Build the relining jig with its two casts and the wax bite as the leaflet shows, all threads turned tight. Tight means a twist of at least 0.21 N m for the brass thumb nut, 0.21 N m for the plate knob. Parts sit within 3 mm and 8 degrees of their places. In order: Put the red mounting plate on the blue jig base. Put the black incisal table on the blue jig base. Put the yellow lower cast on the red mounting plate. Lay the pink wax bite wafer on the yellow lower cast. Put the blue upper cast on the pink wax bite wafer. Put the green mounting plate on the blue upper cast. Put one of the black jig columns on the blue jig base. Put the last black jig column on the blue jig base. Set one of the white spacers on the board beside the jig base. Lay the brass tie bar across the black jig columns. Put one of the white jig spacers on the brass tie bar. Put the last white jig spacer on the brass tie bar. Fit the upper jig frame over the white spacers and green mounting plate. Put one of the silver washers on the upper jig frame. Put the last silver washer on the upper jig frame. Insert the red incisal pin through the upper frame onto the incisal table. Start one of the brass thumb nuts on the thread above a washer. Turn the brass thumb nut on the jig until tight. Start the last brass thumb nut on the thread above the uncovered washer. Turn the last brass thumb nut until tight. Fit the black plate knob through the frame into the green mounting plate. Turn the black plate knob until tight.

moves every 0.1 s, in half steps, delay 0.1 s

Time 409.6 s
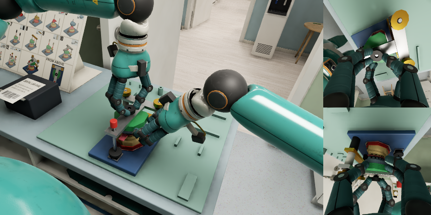C537 R498593352445574539454513412035t500473646i512526647m488525647e586566282 L488584360498600497583504556018t500519644i512483646m488484646e417533380

L501498497502610499500
Rt500501500 L501500497502610499500
L499500498499610498500
L499498498499610498500
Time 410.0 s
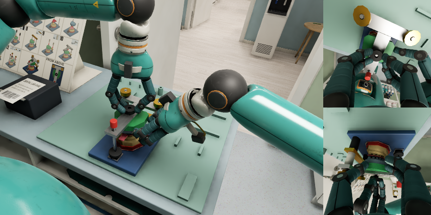C537 R498593352445574539454513412036t500472645i512526647m488525647e586566282 L488584360497600501598503478018t500518644i512483646m488484646e420538382

L500498500499610498500e505518507
L500500500500610500500e497496499
Rt500502501 L500500500499610498500
L500498500499610498500e498512505
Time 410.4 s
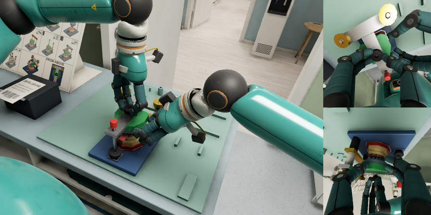C537 R498593352445574539454513412036t500472645i512526647m488525647e586566282 L487584360498600502552503414018t500518644i512483646m488484646e420541384

L500500500499610498500e496502502
L502500499499610498500e492498501
L501498497499610498500
Rt500502499 L500498500499610498500e494502502
